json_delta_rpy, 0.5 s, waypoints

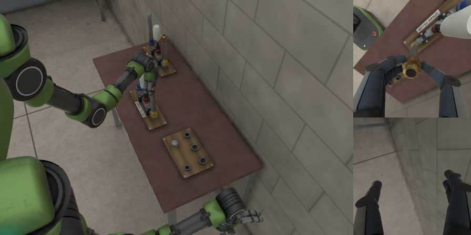R 582 -235 1007, 55 -11 -83, 82 -13 56, 126, tips 0 -75 146, 12 74 147, -12 74 147. L 557 545 999, -5 -5 -100, 72 69 -7, 28, tips 0 25 145, 12 -21 146, -12 -21 146. Base. Camera 214 -511 2129, 26 58 -78, 90 -43 -1

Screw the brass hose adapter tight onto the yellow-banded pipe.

{"right": {"position": {"x": -0.1, "y": 0.0, "z": 0.1}, "rotation": {"roll": 0.0, "pitch": -0.1, "yaw": 0.0}, "index": {"index_x": 0.0, "index_y": -0.1, "index_z": 0.0}, "middle": {"middle_x": 0.0, "middle_y": -0.1, "middle_z": 0.0}}, "left": {"position": {"x": -0.8, "y": 0.2, "z": 0.4}, "rotation": {"roll": -0.2, "pitch": -0.1, "yaw": 60.2}, "grip": 0.34, "thumb": {"thumb_x": 0.0, "thumb_y": 6.3, "thumb_z": 0.0}, "index": {"index_x": 0.0, "index_y": -7.8, "index_z": 0.0}, "middle": {"middle_x": 0.0, "middle_y": -8.0, "middle_z": 0.1}}, "base": {"forward": 0.1, "left": 0.1, "turn_left": 0.0}}
